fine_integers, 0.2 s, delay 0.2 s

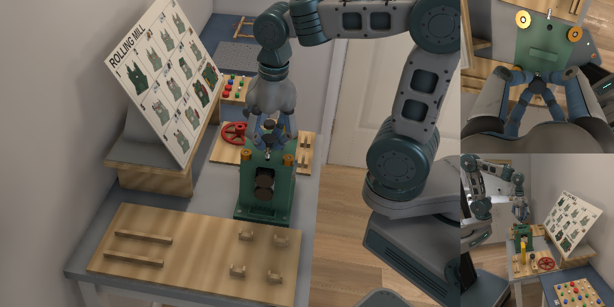R 396 245 215, 0 0 -100, -99 -13 0, 29, tips 0 -24 157, 24 0 157, 0 24 157, -24 0 157. Base. Camera -187 835 849, 60 -49 -63, -63 -77 0
39569,24496,21495,-23566,20749,0,2895,0,-2368,15690,2432,0,15723,0,2427,15745,-2389,0,15733,0,0,0

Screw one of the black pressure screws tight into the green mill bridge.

39478,24559,20208,-23595,20775,122,1373,0,-1761,15429,1532,-100,15429,-100,1491,15336,-1649,-100,15412,-9,0,3
